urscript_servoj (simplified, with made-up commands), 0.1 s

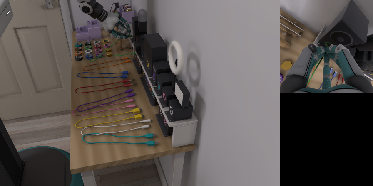R joints -37 57 98 60 -30 78, 662 322 162, 73 1 -68, -20 -95 -22, 11, tips 0 -13 145, 11 -4 144, 7 10 145, -8 12 145, -13 -5 145. Torso joints 820. Base. Camera 469 -896 682, 16 78 -60, 97 -22 -2
servoj([-0.6496, 0.9993, 1.7056, 1.0552, -0.5192, 1.3590])
rq_move(238)
set_thumb([0.000, -0.013, 0.145])
set_index([0.011, -0.004, 0.144])
set_middle([0.007, 0.010, 0.145])
set_ring([-0.008, 0.012, 0.145])
set_little([-0.013, -0.005, 0.145])
set_torso([0.820])
set_base([0.000, 0.000, 0.0000])

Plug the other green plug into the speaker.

servoj([-0.6677, 1.0368, 1.7203, 0.9254, -0.6532, 1.5031])
rq_move(239)
set_thumb([0.000, -0.014, 0.146])
set_index([0.013, -0.004, 0.145])
set_middle([0.008, 0.011, 0.146])
set_ring([-0.008, 0.011, 0.145])
set_little([-0.013, -0.004, 0.146])
set_base([0.000, 0.000, -0.0001])
